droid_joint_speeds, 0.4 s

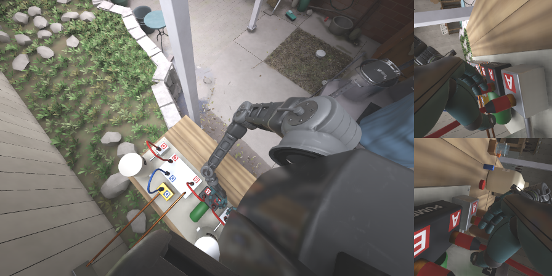R joints 25 29 -98 83 -69 51 -12, 88 28 126, -13 86 -48, -98 -19 -7, 44, tips 15 17 124, 24 76 125, 6 77 125, -10 40 66. L joints -32 12 -80 66 -98 -86 53, -20 57 125, 62 60 -50, -66 74 8, 45, tips 15 -17 124, 24 -76 125, 6 -77 125, -10 -40 66. Torso joints 589. Base. Camera 185 -45 1005, 15 -27 -95, -88 -48 0

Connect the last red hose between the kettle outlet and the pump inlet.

[0.15, 0.42, -0.06, 0.45, 0.04, 0.01, 0.03, 0.54, 0.000, 0.000, 0.000, 0.000, 0.000, 0.000, 0.000, 0.000, 0.000, 0.000, 0.000, 0.000, -0.16, 0.29, -0.06, 0.73, 0.32, 0.48, -0.50, 0.53, 0.000, 0.000, 0.000, 0.000, 0.000, 0.000, 0.000, 0.000, 0.000, 0.000, 0.000, 0.000, -0.001, 0.000, 0.000, 0.000]
